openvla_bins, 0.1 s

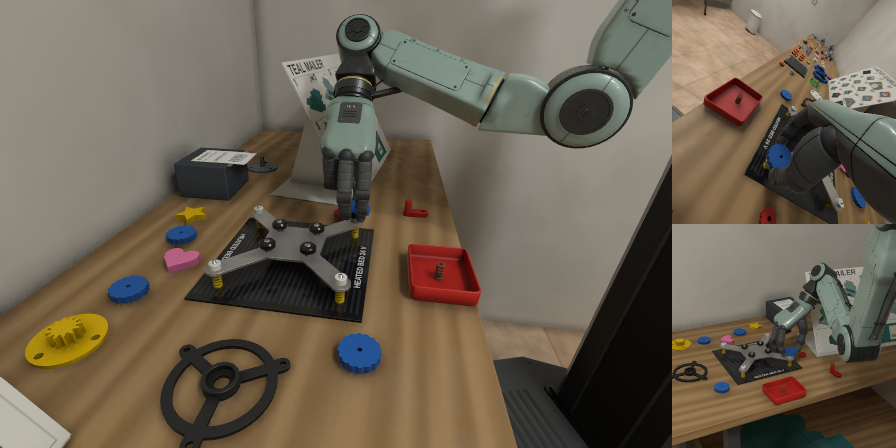R 33 -34 585, -2 88 47, -17 46 -87, 39, tips 20 25 149, 31 83 150, 8 83 150, -13 51 67. Camera 317, 2 -88 -48

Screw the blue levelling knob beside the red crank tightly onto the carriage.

128 129 128 128 128 128 52 128 128 128 128 128 128 128 128 128 128 128 128
